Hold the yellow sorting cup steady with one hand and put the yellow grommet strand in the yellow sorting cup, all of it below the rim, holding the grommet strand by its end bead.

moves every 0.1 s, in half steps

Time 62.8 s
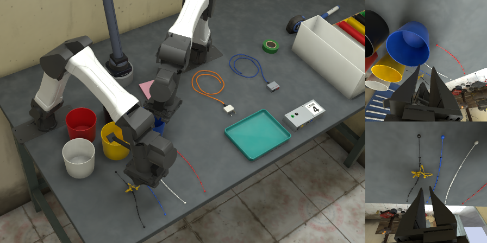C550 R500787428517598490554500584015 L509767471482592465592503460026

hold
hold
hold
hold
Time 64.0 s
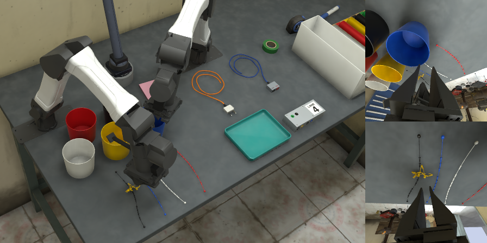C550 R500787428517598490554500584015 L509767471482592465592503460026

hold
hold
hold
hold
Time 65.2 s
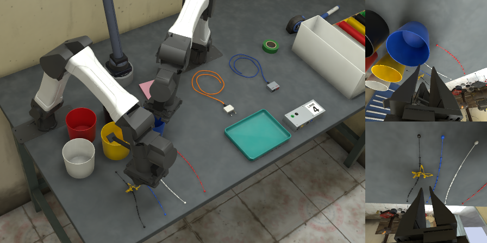C550 R500787428517598490554500584015 L509767471482592465592503460026

hold
hold
hold
hold
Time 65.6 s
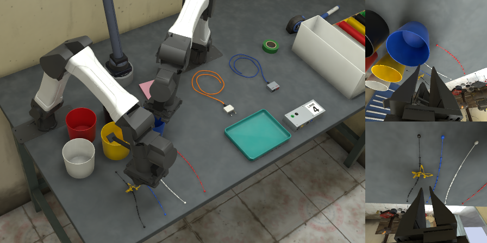C550 R500787428517598490554500584015 L509767471482592465592503460026

hold
hold
hold
hold
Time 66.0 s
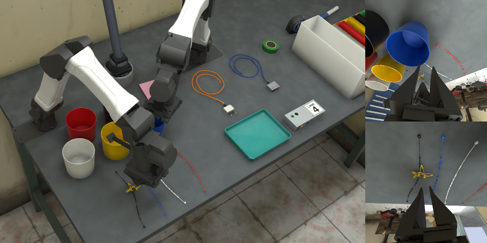C550 R500787428517598490553500584015 L509767471482592465592503460026

hold
hold
hold
hold
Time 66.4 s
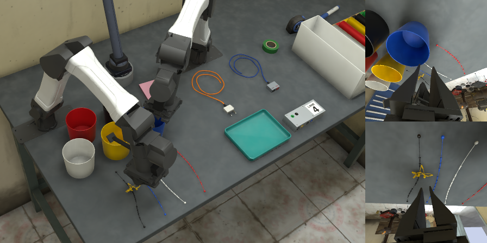C550 R500787428517598490553500584015 L509767471482592465592503460026

hold
hold
hold
hold
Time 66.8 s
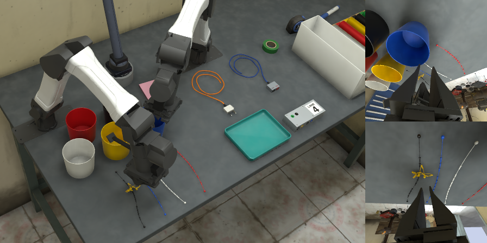C550 R500787428517598490553500584015 L509767471482592465592503460026

hold
hold
hold
hold
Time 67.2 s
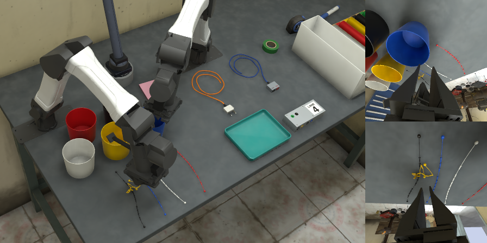C550 R500787428517598490553500584015 L509767471482592465592503460026

hold
hold
hold
hold
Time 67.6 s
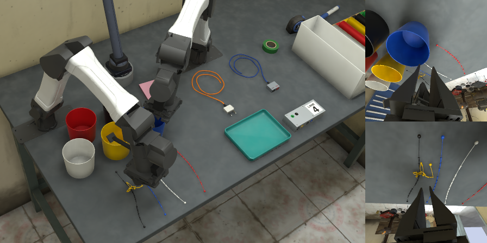C550 R500787428517598490553500584015 L509767471482592465592503460026

hold
hold
hold
hold
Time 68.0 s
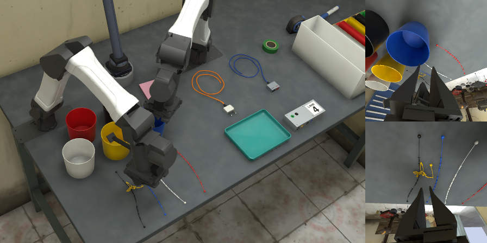C550 R500787428517598490553500584015 L509767471482592465592503460026

hold
hold
hold
hold
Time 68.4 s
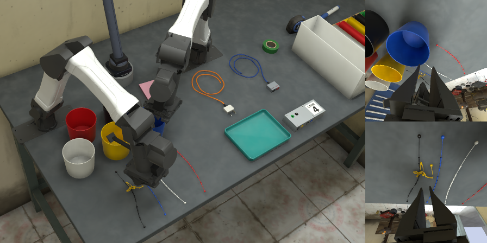C550 R500787428517598490553500584015 L509767471482592465592503460026

hold
hold
hold
hold
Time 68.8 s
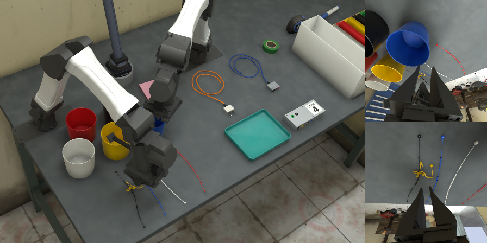C550 R500787428517598490553500584015 L509767471482592465592503460026

hold
hold
hold
hold
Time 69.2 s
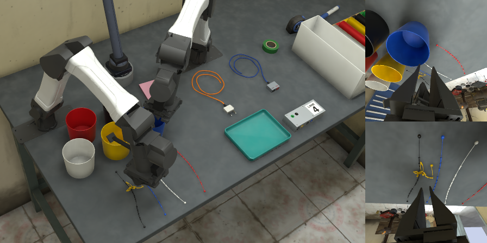C550 R500787428517598490553500584015 L509767471482592465592503460026

hold
hold
hold
hold
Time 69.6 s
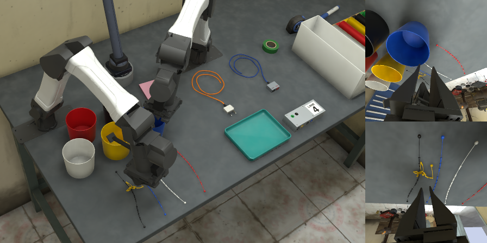C550 R500787428517598490553500584015 L509767471482592465592503460026

hold
hold
hold
hold
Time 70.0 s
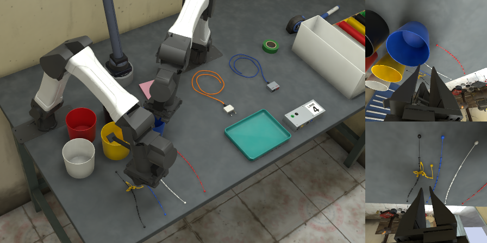C550 R500787428517598490553500584015 L509767471482592465592503460026

hold
hold
hold
hold
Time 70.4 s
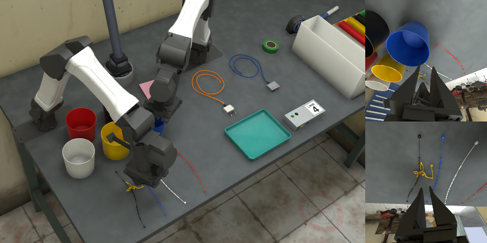C550 R500787428517598490553500584015 L509767471482592465592503460026

hold
hold
hold
hold
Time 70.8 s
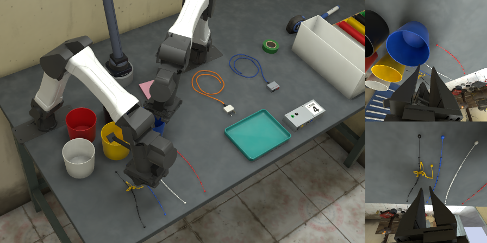C550 R500787428517598490553500584015 L509767471482592465592503460026

hold
hold
hold
hold
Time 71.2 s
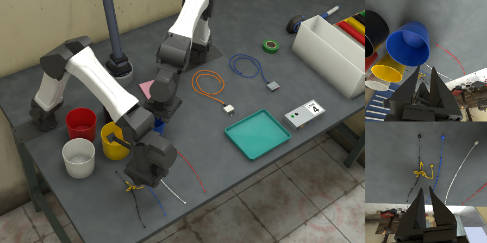C550 R500787428517598490553500584015 L509767471482592465592503460026

hold
hold
hold
hold
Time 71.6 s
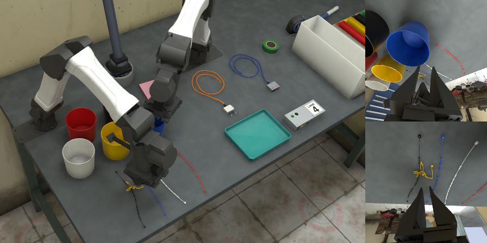C550 R500787428517598490553500585015 L509767471482592465592503460026

hold
hold
hold
hold
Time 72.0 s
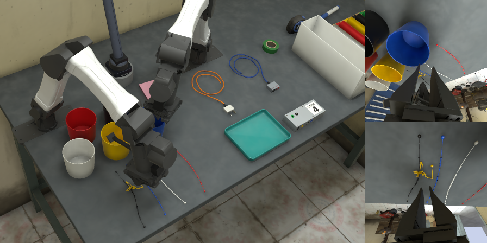C550 R500787428517598490553500585015 L509767471482592465592503460026

hold
hold
hold
hold
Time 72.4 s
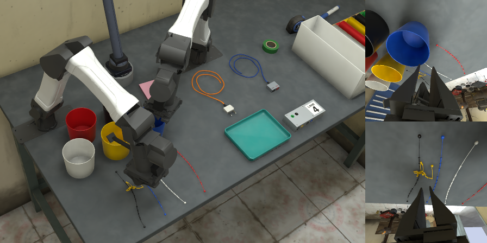C550 R500787428517598490553500585015 L509767471482592465592503460026

hold
hold
hold
hold
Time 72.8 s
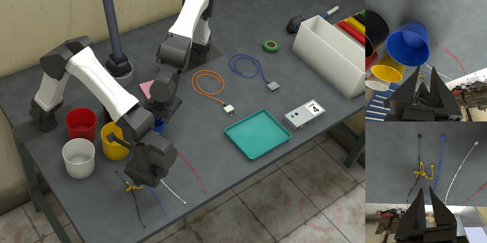C550 R500787428517598490553500585015 L509767471482592465592503460026

hold
hold
hold
hold
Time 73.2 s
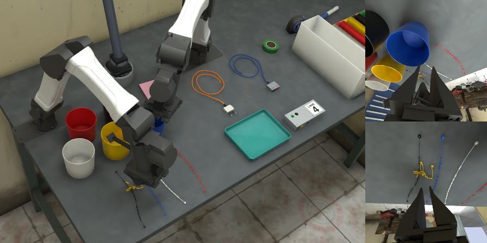C550 R500787428517598490553500585015 L509767471482592465592503460026

hold
hold
hold
hold
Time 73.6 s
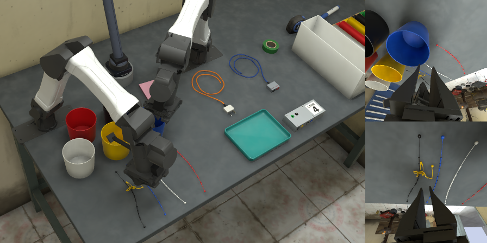C550 R500787428517598490553500585015 L509767471482592465592503460026

hold
hold
hold
hold
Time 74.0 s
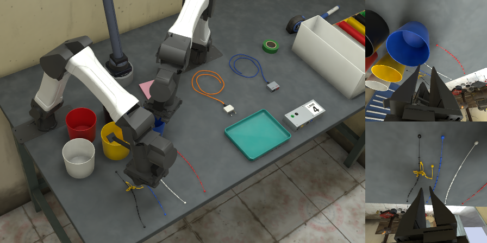C550 R500787428517598490553500585015 L509767471482592465592503460026

hold
hold
hold
hold
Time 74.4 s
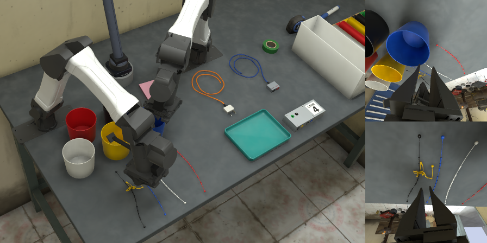C550 R500787428517598490553500585015 L509767471482592465592503460026

hold
hold
hold
hold
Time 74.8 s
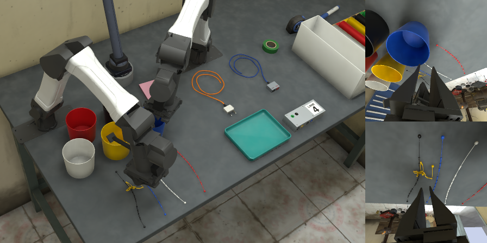C550 R500787428517598490553500585015 L509767471482592465592503460026

hold
hold
hold
hold
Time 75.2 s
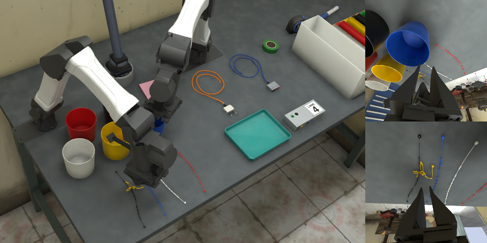C550 R500787428517598490553500585015 L509767471482592465592503460026

hold
hold
hold
hold
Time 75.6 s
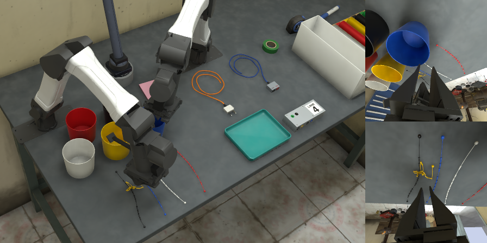C550 R500787428517598490553500585015 L509767471482592465592503460026

hold
hold
hold
hold
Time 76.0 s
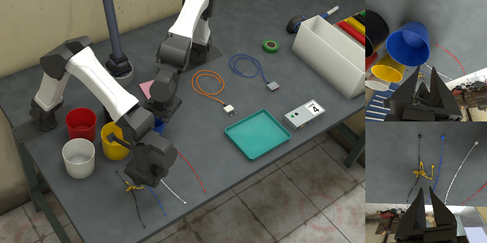C550 R500787428517598490553500585015 L509767471482592465592503460026

hold
hold
hold
hold
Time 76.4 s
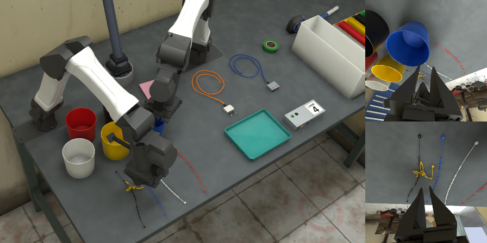C550 R500787428517598490553500585015 L509767471482592465592503460026

hold
hold
hold
hold
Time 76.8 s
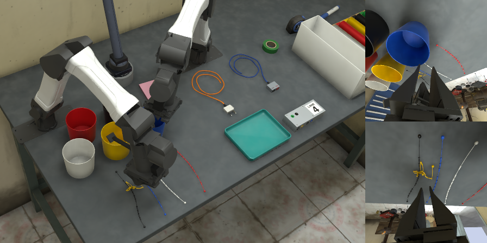C550 R500787428517598490553500585015 L509767471482592465592503460026

hold
hold
hold
hold
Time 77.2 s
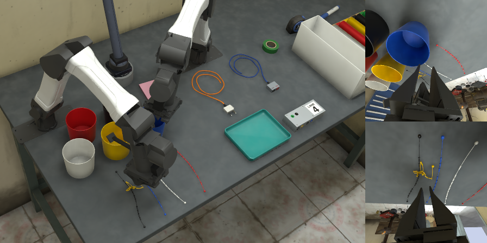C550 R500787428517598490553500585015 L509767471482592465592503460026

hold
hold
hold
hold
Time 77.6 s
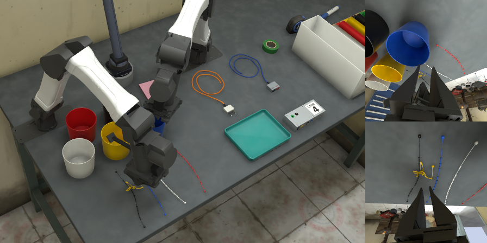C550 R500787428517598490553500585015 L509767471482592465592503460026

hold
hold
hold
hold
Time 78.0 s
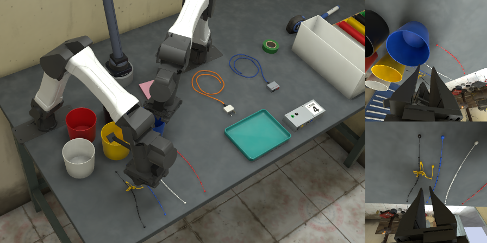C550 R500787428517598490553500585015 L509767471482592465592503460026

hold
hold
hold
hold
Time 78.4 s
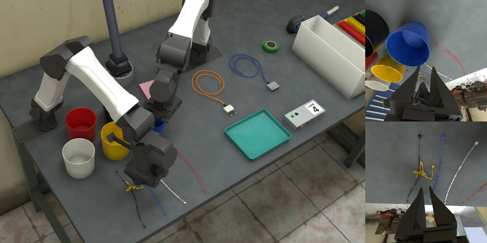C550 R500787428517598490553500585015 L509767471482592465592503460026

hold
hold
hold
hold
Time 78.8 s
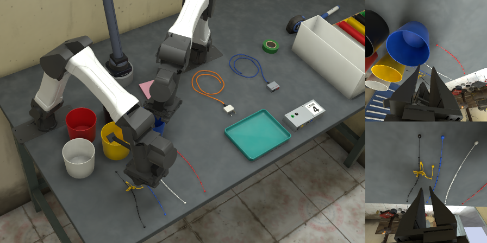C550 R500787428517598490553500585015 L509767471482592465592503460026

hold
hold
hold
hold
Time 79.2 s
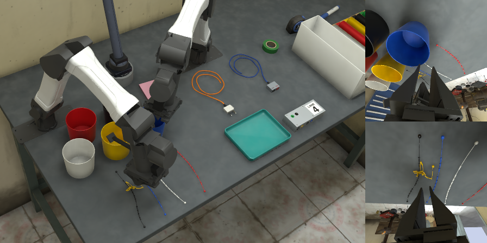C550 R500787428517598490553500585015 L509767471482592465592503460026

hold
hold
hold
hold
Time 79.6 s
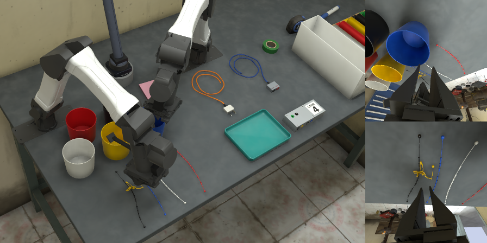C550 R500787428517598490553500585015 L509767471482592465592503460026

hold
hold
hold
hold
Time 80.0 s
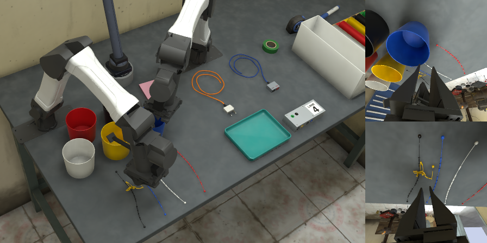C550 R500787428517598490553500585015 L509767471482592465592503460026

hold
hold
hold
hold
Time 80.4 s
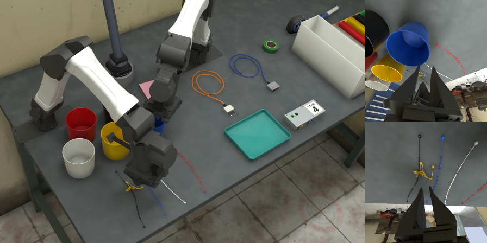C550 R500787428517598490553500585015 L509767471482592465592503460026

hold
hold
hold
hold
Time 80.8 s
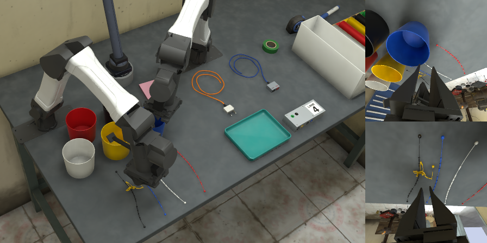C550 R500787428517598490553500585015 L509767471482592465592503460026

hold
hold
hold
hold
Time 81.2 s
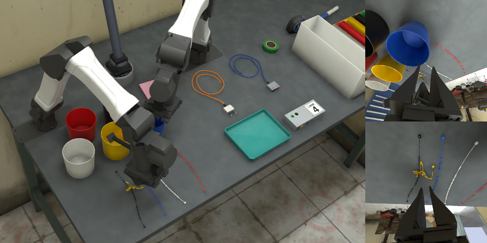C550 R500787428517598490553500585015 L509767471482592465592503460026

hold
hold
hold
hold
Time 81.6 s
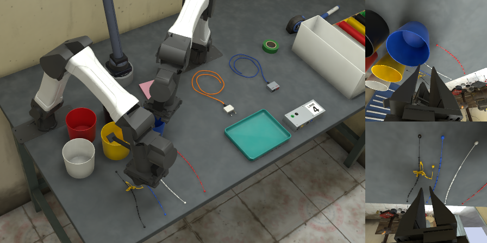C550 R500787428517598490553500585015 L509767471482592465592503460026

hold
hold
hold
hold
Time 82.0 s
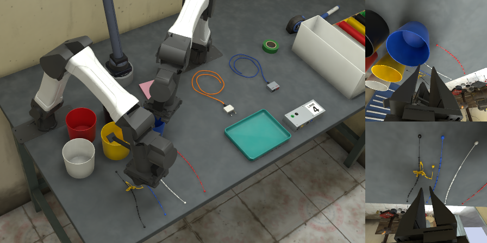C550 R500787428517598490553500585015 L509767471482592465592503460026

hold
hold
hold
hold
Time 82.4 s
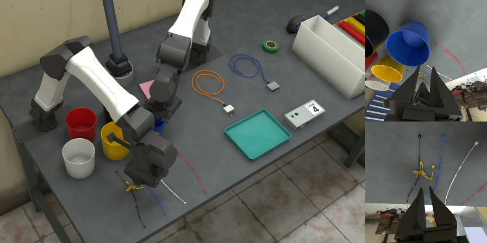C550 R500787428517598490553500585015 L509767471482592465592503460026

hold
hold
hold
hold
